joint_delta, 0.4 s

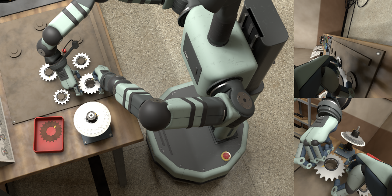R joints 100 25 64 62 55 -59 -113, 505 -114 895, -43 4 -90, 12 99 -1, 31, tips 13 10 91, 13 70 92, 5 37 63, -8 34 56. L joints 122 2 46 109 6 8 -91, 442 -103 894, 43 -5 -90, 14 99 1, 31, tips 13 -9 91, 13 -69 91, 5 -37 62, -8 -34 56. Torso joints 694. Base. Camera 506 592 2453, -13 -35 -93, -95 31 1

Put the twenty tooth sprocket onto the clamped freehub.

R512514513519508507515497t501500500i501497500m500500500r499500500 L517510503497497470493499t498500499i499502500m500500500r500501500 B500500500
